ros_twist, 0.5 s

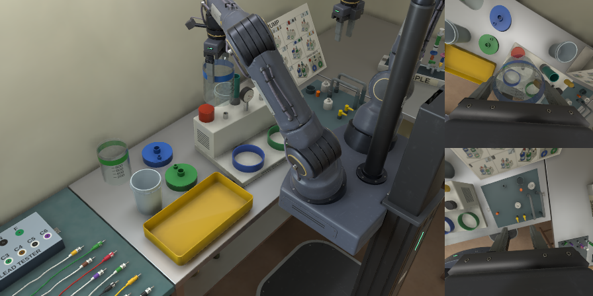R 350 -383 324, 0 0 -100, -18 -98 0, 46. L 491 114 341, 0 0 -100, 36 -93 0, 100. Base. Camera -383 999 1121, 52 -54 -66, -72 -70 0

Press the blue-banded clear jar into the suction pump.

right_twist: {linear: {x: 0.000, y: 0.001, z: 0.000}, angular: {x: 0.00, y: 0.00, z: 0.00}}
right_gripper: {position: 0.046}
left_twist: {linear: {x: -0.195, y: -0.009, z: -0.127}, angular: {x: 0.00, y: 0.00, z: -0.56}}
left_gripper: {position: 0.090}
cmd_vel: {linear: {x: 0.000, y: 0.000}, angular: {z: 0.000}}
